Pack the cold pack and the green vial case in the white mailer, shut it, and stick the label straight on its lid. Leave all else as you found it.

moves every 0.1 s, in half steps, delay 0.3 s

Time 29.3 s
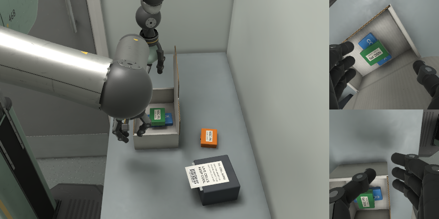C545 R473698426500600500400500496023t500478645i523519646m500519646r477519646e481595360 L486686484499600499566501575088t500554645i523448647m500448647r477448647e473573543

L582454573500548500500e480468514
L586474567500540500500
L585490559500532498500
L575500547500524498500e516512488
L558504537502518498500e518516486
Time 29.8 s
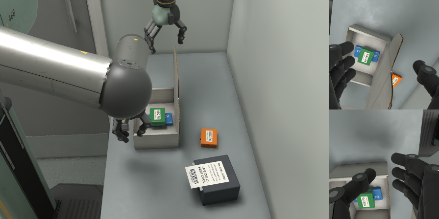C545 R473698426500600500400500496023t500478645i523519646m500519646r477519646e481595360 L502666504499600500596501529088t500554645i523448647m500448647r477448647e461560554

L541506527502514500500e520514482
L530504520500510500500e516510486
L515502508e509502491
Le505498495
L498496498502500498500
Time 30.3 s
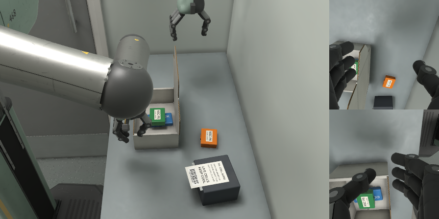C545 R473698426500600500400500496023t500478645i523519646m500519646r477519646e481595360 L521666517499600500600501506088t500554645i523448647m500448647r477448647e465562551

hold
B499500500
B491496500
B478490500
B464483500
